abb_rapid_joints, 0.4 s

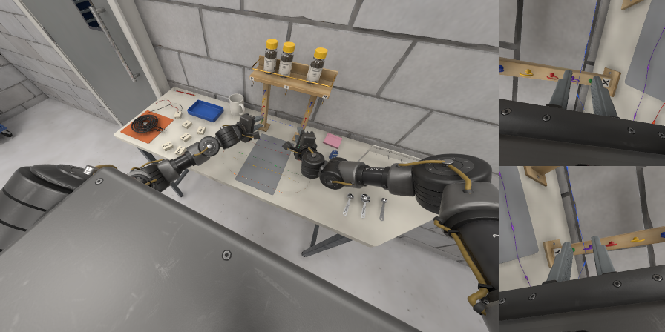R joints 77 4 -128 79 26 -51 14, 682 72 962, 87 43 -24, 26 1 97, 29. L joints 20 33 -30 99 -3 -28 -46, 674 254 961, 93 -26 -25, -26 0 -97, 29. Torso joints 802. Base. Camera 114 32 1486, 50 25 -83, 44 -90 0
T_ROB_R: MoveAbsJ [77.1,4.0,-128.4,79.4,26.4,-51.0,13.5], vmax, fine, tool0;
T_ROB_R: g_MoveTo 29.3;
T_ROB_L: MoveAbsJ [19.8,32.8,-30.1,99.3,-3.2,-28.3,-46.0], vmax, fine, tool0;
T_ROB_L: g_MoveTo 29.4;
Set_torso [802.3];
Set_base [0.0,0.0,0.0];

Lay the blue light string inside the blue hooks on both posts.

T_ROB_R: MoveAbsJ [73.6,2.0,-123.1,70.1,22.3,-44.7,13.0], vmax, fine, tool0;
T_ROB_R: g_MoveTo 20.3;
T_ROB_L: MoveAbsJ [23.5,29.6,-31.3,92.4,-3.8,-25.1,-47.0], vmax, fine, tool0;
T_ROB_L: g_MoveTo 20.4;
Set_base [-0.2,0.0,0.0];
